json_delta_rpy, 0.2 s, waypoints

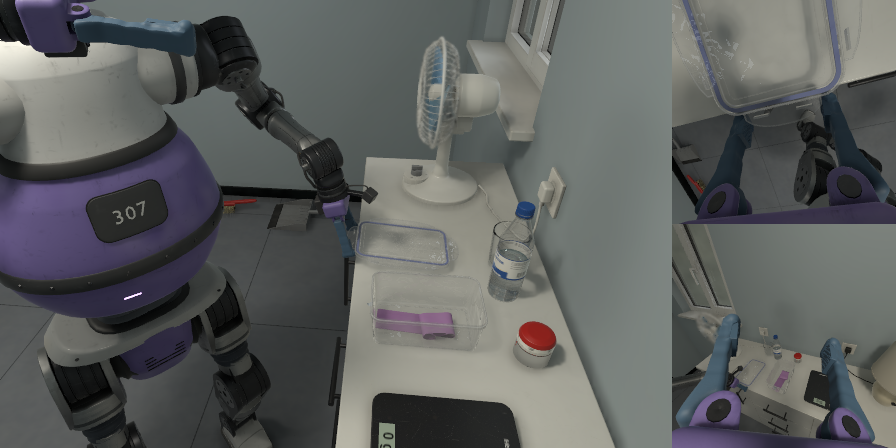R 393 49 1397, 38 92 -7, 87 -38 -31, 100. L 213 427 834, 21 20 -96, 70 -72 0, 84. Camera 855 -135 1483, -63 51 -58, 63 78 0

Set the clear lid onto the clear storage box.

{"right": {"position": {"x": 0.1, "y": 0.2, "z": -0.1}}, "left": {"position": {"x": 13.5, "y": 12.9, "z": 15.2}, "rotation": {"roll": 0.6, "pitch": -0.5, "yaw": 0.0}, "grip": 0.74}}
